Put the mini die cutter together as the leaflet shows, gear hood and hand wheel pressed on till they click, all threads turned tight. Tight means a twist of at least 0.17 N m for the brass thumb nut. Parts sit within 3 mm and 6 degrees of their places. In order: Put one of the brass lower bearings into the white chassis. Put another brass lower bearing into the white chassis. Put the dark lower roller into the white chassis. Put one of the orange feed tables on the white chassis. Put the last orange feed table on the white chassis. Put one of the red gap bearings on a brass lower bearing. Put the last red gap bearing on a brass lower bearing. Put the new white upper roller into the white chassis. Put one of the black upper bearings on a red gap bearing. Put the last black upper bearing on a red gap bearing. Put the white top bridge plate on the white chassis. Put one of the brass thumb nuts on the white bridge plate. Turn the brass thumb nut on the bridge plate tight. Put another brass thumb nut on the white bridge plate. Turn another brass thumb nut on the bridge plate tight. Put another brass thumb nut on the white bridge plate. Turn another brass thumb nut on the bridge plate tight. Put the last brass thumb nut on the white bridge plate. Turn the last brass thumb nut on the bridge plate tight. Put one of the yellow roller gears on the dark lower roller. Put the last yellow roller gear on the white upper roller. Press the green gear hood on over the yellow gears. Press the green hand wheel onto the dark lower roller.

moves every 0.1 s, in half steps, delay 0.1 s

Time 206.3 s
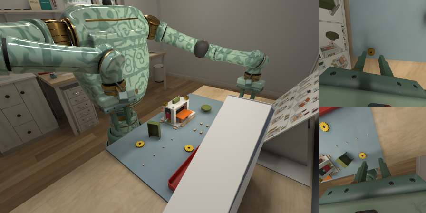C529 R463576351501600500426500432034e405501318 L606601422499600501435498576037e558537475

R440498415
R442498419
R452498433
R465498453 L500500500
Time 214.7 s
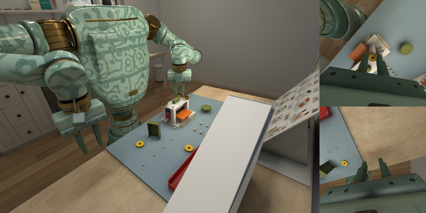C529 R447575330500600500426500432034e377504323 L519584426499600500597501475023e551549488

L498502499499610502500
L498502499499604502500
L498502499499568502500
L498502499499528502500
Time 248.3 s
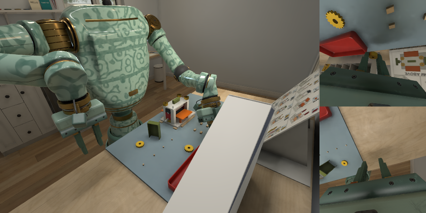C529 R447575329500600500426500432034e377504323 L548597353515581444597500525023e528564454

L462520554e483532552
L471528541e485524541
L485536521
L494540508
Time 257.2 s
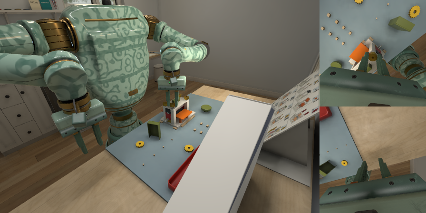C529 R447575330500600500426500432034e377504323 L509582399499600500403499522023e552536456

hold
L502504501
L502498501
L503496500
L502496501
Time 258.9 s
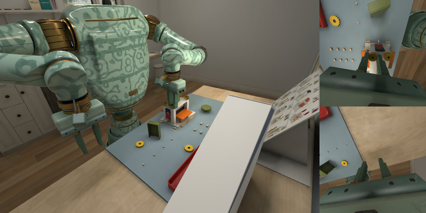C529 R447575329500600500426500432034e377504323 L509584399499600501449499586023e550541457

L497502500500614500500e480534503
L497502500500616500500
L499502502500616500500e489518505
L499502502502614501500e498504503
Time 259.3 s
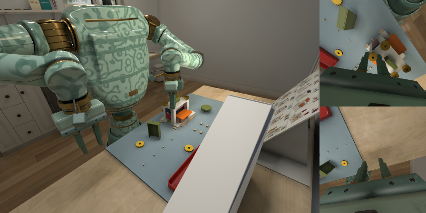C529 R447575330500600500426500432034e377504323 L509584398500600500528500596023e547547458

L498502503502614501500
L498502503500614500500e500502503
L498502503500614500500
L498502503502614501500e499502502
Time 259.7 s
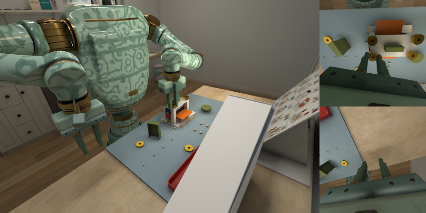C529 R447575329500600500426500432034e377504323 L509584398500600499584501554023e546548458

L498502503502616501500
L498502503502616501500e499502502
L498502503502614501500e503498502
L500502503500614500500
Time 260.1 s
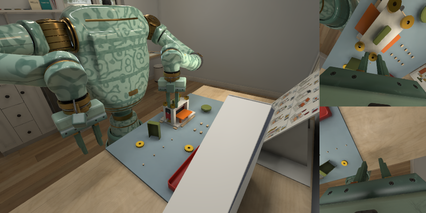C529 R447575330500600500426500432034e377504323 L509584398499600499594501466023e545549458

L500502503500614500500
L500502503502606501500
L500502503502568501500
L500502503500528500500
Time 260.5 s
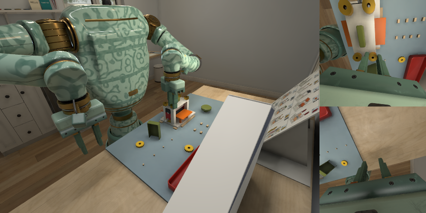C529 R447575330500600500426500432034e377504323 L509584398498600499544500410023e544551459

hold
hold
L500502503500500500510
L500502503500500500509
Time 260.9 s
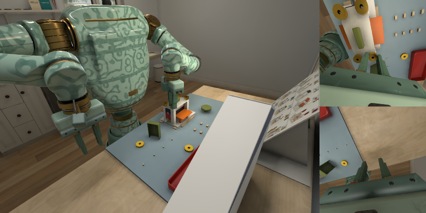C529 R447575329500600500426500432034e377504323 L509584398498600499539500408023e543552459

hold
hold
L498498499500492500500
L500498500500456500500
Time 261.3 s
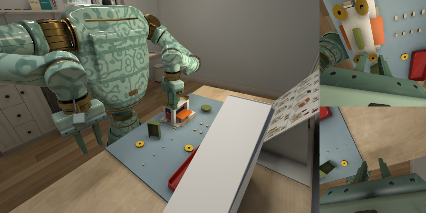C529 R447575330500600500426500432034e377504323 L509584399498600499540500408032e543553459

L500498500500414500500
L502498501500392500500e520472497
L502500501500388500500
L500500500500390500500
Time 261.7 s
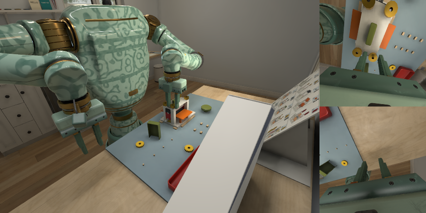C529 R447575330500600500426500432034e377504323 L509584399499600499585501447032e546548459

L499498502500390500500e516474494
L500498500500388500500
L500500500500388500500
L500498500500388500500e512474497
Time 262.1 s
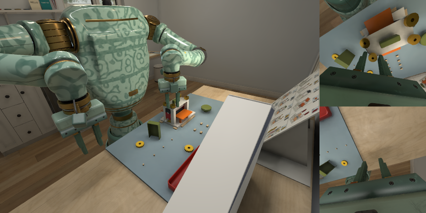C529 R447575330500600500426500432034e377504323 L509584398499600499597501524032e550543458

L499498502500388500500
L499498502500388500500
L502500501500388500500e511476495
L500500500500388500500
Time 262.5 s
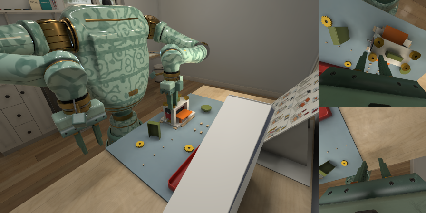C529 R447575330500600500426500432034e377504323 L509584399500600500549500587032e552537456

L499500502500390500500
L500498500500390500500e508476496
L499498502500388500500
L499498502500388500500
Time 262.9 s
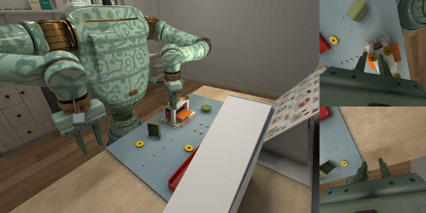C529 R447575330500600500426500432034e377504323 L509584398499600500472499596032e554532455

L500498500500388500500e507478497
L500500500500388500500
L499500502500388500500
L500498500500390500500
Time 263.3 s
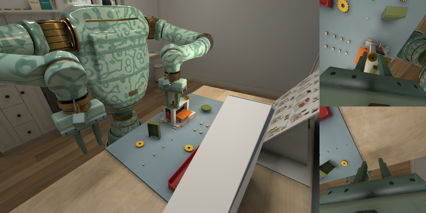C529 R447575330500600500426500432034e377504323 L509584399499600501411499546032e555527454

L499498502499390502500e504480498
L499498502499388502500
L500500500500388500500
L500500500500388500500e502480497
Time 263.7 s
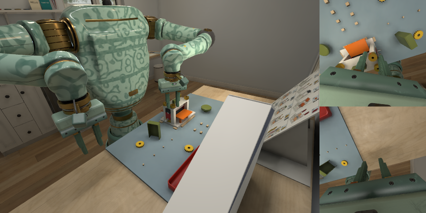C529 R447575330500600500426500432034e377504323 L509584399498600500405498468032e556522454

L500498500500396500500
L499498502500434500500
L500498500500474500500
hold
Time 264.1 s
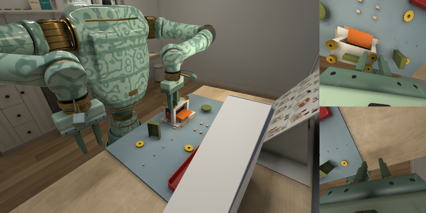C529 R447575330500600500426500432034e377504323 L509584399499600500440499420032e557517453

hold
L499500502499502502468
hold
L500500500500500500500
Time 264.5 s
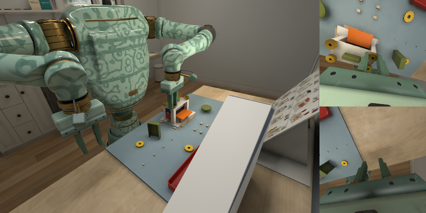C529 R447575330500600500426500432034e377504323 L509584398498600500440498420023e557518453

hold
L500500500500506500500
L500500500500542500500
L499500502498582499500
L499500502498602499500e497524505
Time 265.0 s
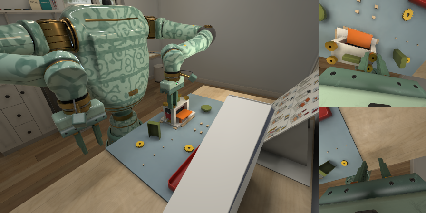C529 R447575330500600500426500432034e377504323 L509584398498600500431499427023e557518453

L499500502500606500500
L499500502500608500500
L499500502500608500500e496524502
L499500502501606498500
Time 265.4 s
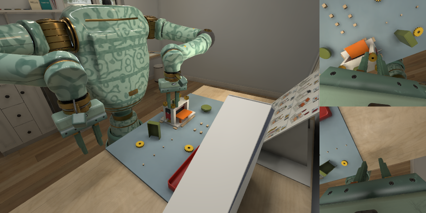C529 R447575330500600500426500432034e377504323 L509584398498600500400498494023e556522454

L499500502500606500500
L499500502500606500500e494524505
L499500502498606499500
L500500500498608499500
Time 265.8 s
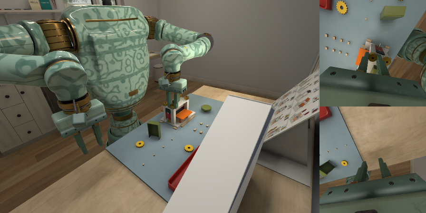C529 R447575329500600500426500432034e377504323 L509584398499600501424499565023e555527455

L500500500500608500500e492526504
L500500500500606500500
L500500500498606499500
L500500500498606499500
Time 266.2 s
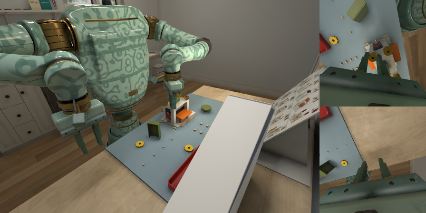C529 R447575330500600500426500432034e377504323 L509584398499600500491500600023e554532456

L500500500498608499500e491528506
L500500500498608499500
L500500500500606500500
L500500500500606500500e488528506
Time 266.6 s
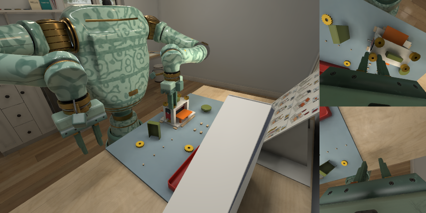C529 R447575330500600500426500432034e377504323 L509584398499600500563501578023e552537457

L500500500498606499500
L500500500500606500500
L500500500500606500500
L499500502500608500500e484530506
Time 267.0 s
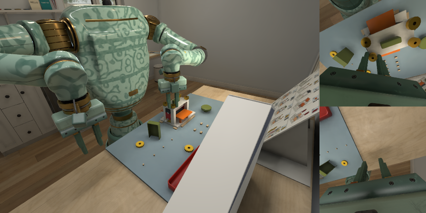C529 R447575330500600500426500432034e377504323 L509584398499600500599501513023e550542457

L499500502500608500500
L497500500500606500500
L497500500500606500500
L497500500500606500500e478530504
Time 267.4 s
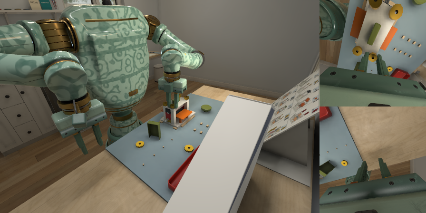C529 R447575329500600500426500432034e377504323 L509584398499600499580500440023e547547458

L497500500500600500500
L497500500500564500500
L497500500500526500500
hold
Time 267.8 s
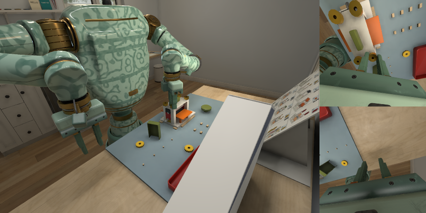C529 R447575330500600500426500432034e377504323 L509584398499600499527500404023e543552459

hold
L497500500499500502510
L497500500499500502509
L500500500500492500500
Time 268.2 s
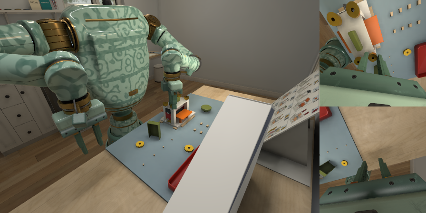C529 R447575330500600500426500432034e377504323 L509584398498600499525500403033e543552459

L502500501500454500500
L502500501500414500500e517480497
L499498502500392500500
L500498500500388500500e518472496
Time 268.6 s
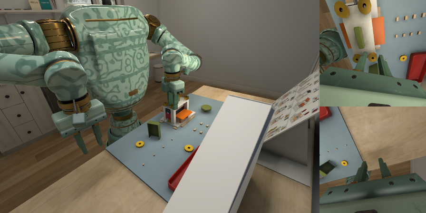C529 R447575330500600500426500432034e377504323 L509584398498600499553500415032e545550459

L500498500500388500500
L499500502500388500500
L500500500500388500500e515476496
L500498500500388500500
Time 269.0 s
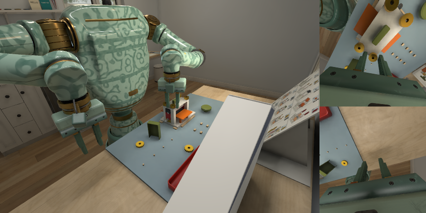C529 R447575330500600500426500432034e377504323 L509584398499600499598501480032e549544458

L500498503500388500500
L502498501500388500500e511476498
L500500500499388502500
L500500500499390502500
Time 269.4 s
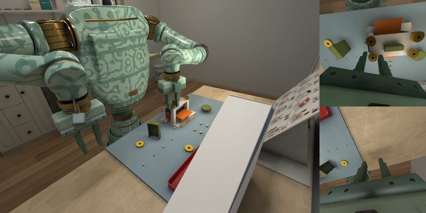C529 R447575330500600500426500432034e377504323 L509584398500600500582500557032e551539457

L500498500500390500500
L499498502500388500500e507476493
L499498502500388500500
L499500502500388500500
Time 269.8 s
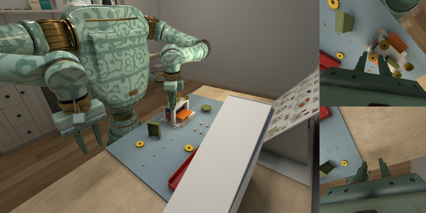C529 R447575330500600500426500432034e377504323 L509584398500600500516500599032e553533456

L500498500500388500500e506478495
L500498500499388502500
L499498502499390502500
L499498502502390501500
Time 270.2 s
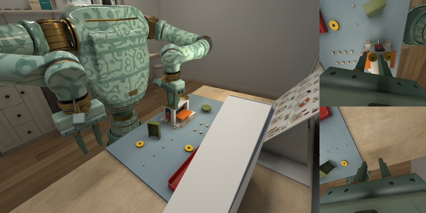C529 R447575330500600500426500432034e377504323 L509584398499600500440500580032e555529455

L499500502502388501500e503480495
L500500500500388500500
L500500500500388500500
L500498500499388502500
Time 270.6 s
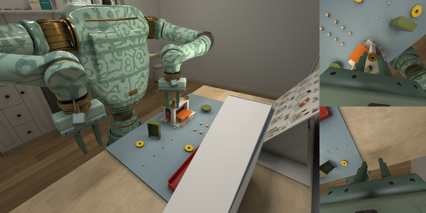C529 R447575329500600500426500432034e377504323 L509584399499600500401499512032e556524454

L500498500499388502500e504482498
L499498502500396500500
L499498502500434500500
L500498500500474500500
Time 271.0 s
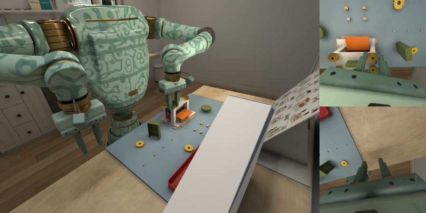C529 R447575330499600500426500432034e377504323 L509584398498600500421499438032e557519453

L500500500
hold
L499500502500502500468
hold
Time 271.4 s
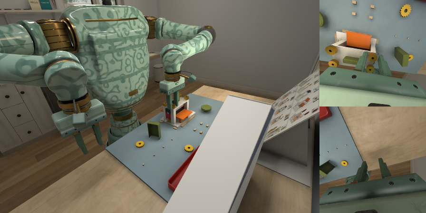C529 R447575330500600500426500432034e377504323 L509584398498600500429499430032e557519453

L500498500
hold
L500498500500506500500
L500498500500544500500
L500498500500586500500
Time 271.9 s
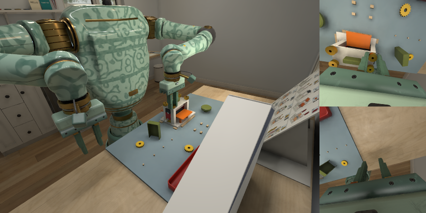C529 R447575330500600500426500432034e377504323 L509584398498600500428499431023e557519453

L500498500500608500500e498526506
L499498502500610500500
L499498502500612500500
L499498502500612500500
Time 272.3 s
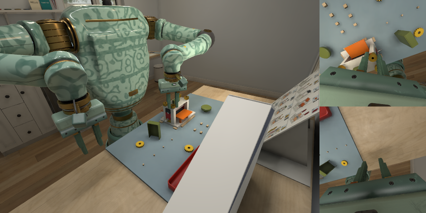C529 R447575330500600500426500432034e377504323 L509584398498600500400498493023e556523454

L500498500500612500500e494524505
L500498500500612500500
L500498500498610499500
L500498500500610500500
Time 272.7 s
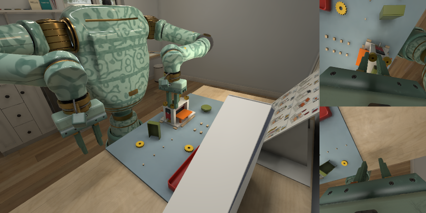C529 R447575330500600500426500432034e377504323 L509584398499600500426499567023e555528455

L500498500500612500500e492526504
L500498500498612499500
L500498500498612499500
L500498500498612499500e491526506
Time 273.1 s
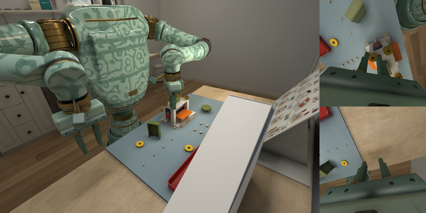C529 R447575330500600500426500432034e377504323 L509584398499600500496500600023e554532456

L500500500498612499500
L500500500498612499500
L500500500500612500500e489526505
L500500500500612500500
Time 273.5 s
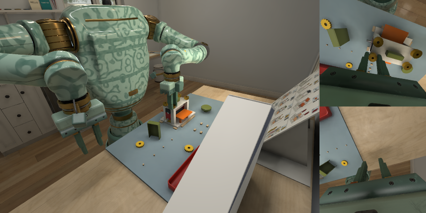C529 R447575330500600500426500432034e377504323 L509584398499600500570501572023e552537457

L499500502500612500500
L499500502500610500500e487528505
L499500502500612500500
L499500502500612500500
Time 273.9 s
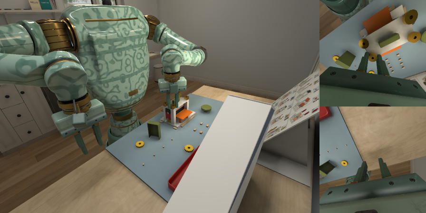C529 R447575329500600500426500432034e377504323 L509584398499600499600501500023e549543458

L497500500500612500500e482530504
L497500500500612500500
L497500500500612500500
L497500500500604500500e480528503
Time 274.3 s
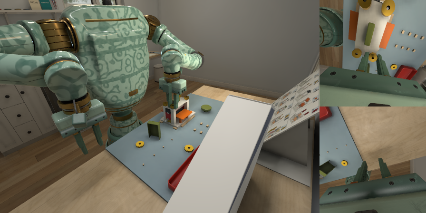C529 R447575330500600500426500432034e377504323 L509584398499600499569500427023e546548458

L497500500500566500500
L497500500499526502500
hold
hold
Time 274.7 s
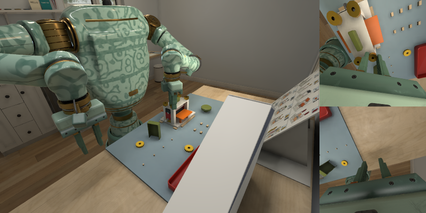C529 R447575330500600500426500432034e377504323 L509584398499600499526500403023e543552459

L497500500500500500510
L497500500500500500509
hold
hold
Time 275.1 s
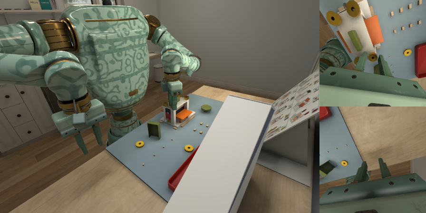C529 R447575330500600500426500432034e377504323 L509585398499600499525500403032e543552459

L502498501500492500500
L502498501500454500500
L500498500500414500500
L500500500500394500500e517476500
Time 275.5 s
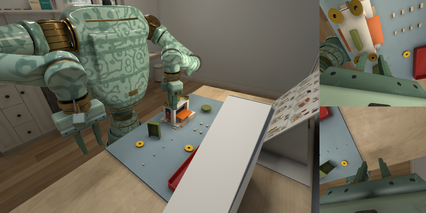C529 R447575330500600500426500432034e377504323 L509584398499600499538500407032e544551459

L500500500500388500500
L500498503500388500500
L500498503500388500500e516476499
L500498500497388500500
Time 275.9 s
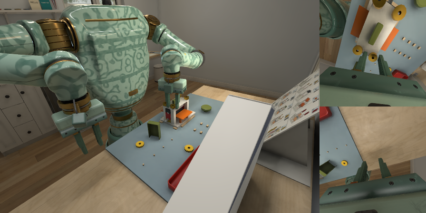C529 R447575330500600500426500432034e377504323 L509585398499600500592501461032e548545458

L500500500497388500500
L499498502500388500500
L500498500502390501500e510476493
L500498500500390500500
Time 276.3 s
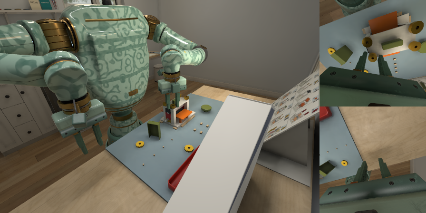C529 R447575330500600500426500432034e377504323 L509585399500600499592501540032e551540457

L500500500500388500500
L499498502500388500500e509476494
L499498502499388502500
L499498502499388502500
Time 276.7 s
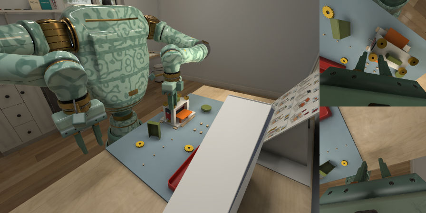C529 R447575330500600500426500432034e377504323 L509584398500600500535500594032e553535456

L500500500500388500500
L500498500500388500500e505478493
L500498500500390500500
L499500502502390501500
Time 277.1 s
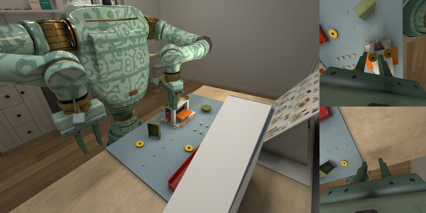C529 R447575330500600500426500432034e377504323 L509584398500600500457500590032e555529455

L500500500499388502500
L499498502499388502500e506482499
L499498502500388500500
L500498500500388500500
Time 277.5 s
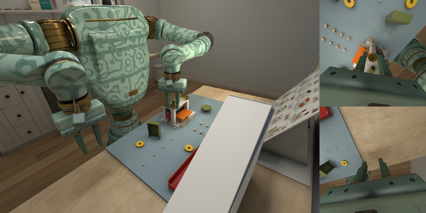C529 R447575330500600500426500432034e377504323 L509585398499600500405499531032e556525454

L500498500500388500500
L500498500499388502500e503482500
L500500500499396502500
L499500502499434502500
